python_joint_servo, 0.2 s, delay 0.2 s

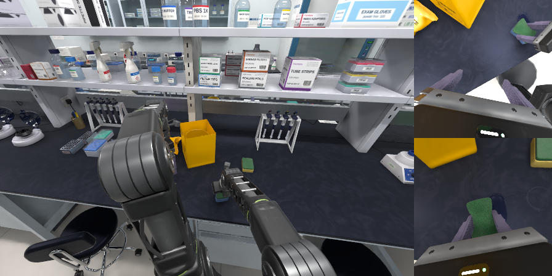R joints -66 74 -9 62 0 36 -2, 382 429 23, 19 40 -90, 90 -44 0, 49. L joints 66 -13 1 101 -9 74 -64, 186 578 217, 0 0 -100, 0 -100 0, 110. Torso joints 540. Camera 23 73 715, 49 65 -58, 80 -60 0
right.servo_j([-1.154, 1.285, -0.151, 1.082, 0.000, 0.632, -0.030])
right.gripper.move(0.049)
left.servo_j([1.148, -0.226, 0.010, 1.759, -0.148, 1.292, -1.120])
left.gripper.move(0.110)
torso.move(0.540)

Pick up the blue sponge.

right.servo_j([-1.071, 1.286, -0.137, 1.063, -0.008, 0.641, -0.102])
right.gripper.move(0.048)
left.servo_j([1.148, -0.226, 0.010, 1.758, -0.149, 1.293, -1.120])
